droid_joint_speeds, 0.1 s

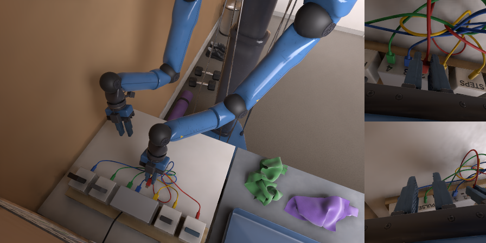R joints 13 13 109 20 -111 -21, 528 -249 885, 23 28 -93, -31 93 20, 28. L joints -31 31 72 -11 -84 38, 626 -61 839, 37 0 -93, -12 99 -5, 16. Torso joints 636. Base. Camera 841 174 1656, -51 -27 -82, -50 87 3

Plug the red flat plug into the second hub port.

[-0.10, -0.39, 0.53, -0.82, 0.28, -0.49, 0.70, 0.04, 0.06, -0.38, 0.00, 0.32, 0.03, 1.00, 0.000, 0.000, 0.000, 0.00]
